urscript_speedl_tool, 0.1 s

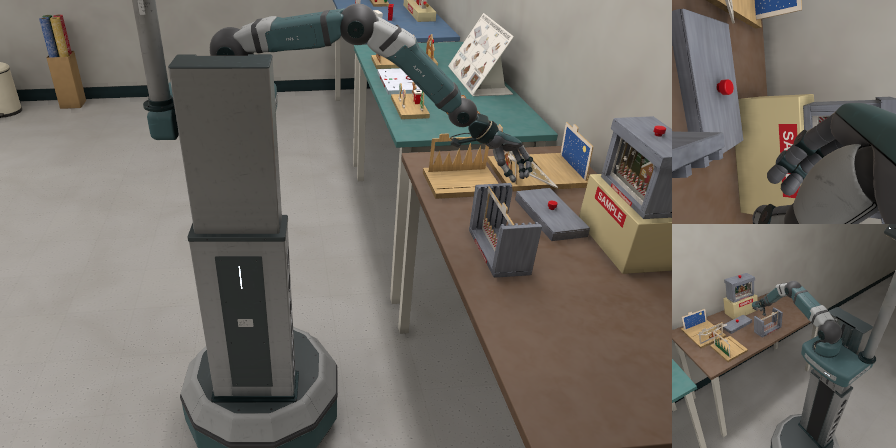R 498 768 1432, 34 79 -52, 87 -5 50, 21, tips 15 29 124, 21 64 125, 4 65 125. Base. Camera 974, 0 54 84, 100 0 0

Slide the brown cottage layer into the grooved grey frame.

speedl(in_tool([0.000, 0.000, 0.000, 0.00, 0.00, 0.00]), a=5)
rq_move(201)
set_thumb([0.000, 0.000, 0.000])
set_index([0.000, 0.000, 0.000])
set_middle([0.000, 0.000, 0.000])
set_base([0.331, -0.002, -0.18])
